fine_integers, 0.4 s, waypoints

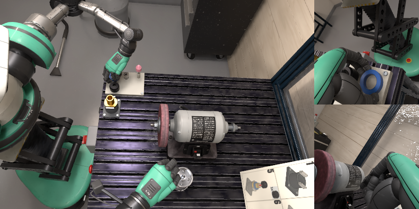R 622 -83 231, 32 62 -71, 42 58 70, 0, tips 21 44 80, 17 48 125, 6 44 75, -10 40 66, -22 39 60. L 338 306 32, -1 1 -100, 56 83 0, 45, tips 15 -17 125, 24 -77 126, 6 -76 125, -10 -41 65, -21 -39 59. Base. Camera 570 -249 893, -2 47 -88, 98 19 8
62207,-8266,23087,8070,26675,11208,0,2117,4421,8048,1713,4804,12461,605,4365,7451,-981,3987,6575,-2204,3885,5981,33762,30645,3194,-9090,-29976,-88,4501,1519,-1673,12457,2363,-7712,12555,610,-7636,12523,-1002,-4062,6534,-2135,-3888,5885,0,0,0

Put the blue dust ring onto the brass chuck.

62214,-8266,23084,8069,26675,11208,0,2114,4432,8054,1666,4774,12456,632,4335,7434,-979,3988,6566,-2201,3880,6009,33702,30617,4540,-9090,-29975,-84,2825,1553,-3401,12118,2329,-6739,12429,588,-6636,12304,-1000,-4064,6101,-2035,-4028,5555,6,-1,0
